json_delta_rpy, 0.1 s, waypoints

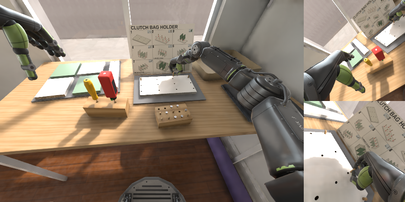R 701 -134 57, 6 5 -100, 81 58 7, 0, tips 17 36 106, 19 54 108, 6 45 63, -10 42 56, -22 42 51. L 382 280 306, 0 0 -100, -100 0 0, 96, tips 15 12 123, 21 -106 124, 4 -106 125, -13 -107 122, -28 -104 102. Base. Head 0 47. Camera 102 1 457, 68 0 -73, 0 -100 0

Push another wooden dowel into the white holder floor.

{"right": {"position": {"x": -3.0, "y": 1.2, "z": -13.8}, "rotation": {"roll": -0.1, "pitch": -0.1, "yaw": -0.1}, "thumb": {"thumb_x": 1.0, "thumb_y": 7.9, "thumb_z": -4.0}, "index": {"index_x": 1.0, "index_y": -6.7, "index_z": -3.5}, "middle": {"middle_x": 0.0, "middle_y": 0.1, "middle_z": 0.0}, "ring": {"ring_x": 0.5, "ring_y": -1.3, "ring_z": 0.9}, "little": {"little_x": 0.7, "little_y": -0.9, "little_z": -0.1}}, "left": {"position": {"x": -0.2, "y": -0.7, "z": 0.2}}, "base": {"forward": 0.1, "left": -0.4, "turn_left": 0.0}, "head": {"pan": -0.1, "tilt": -0.1}}
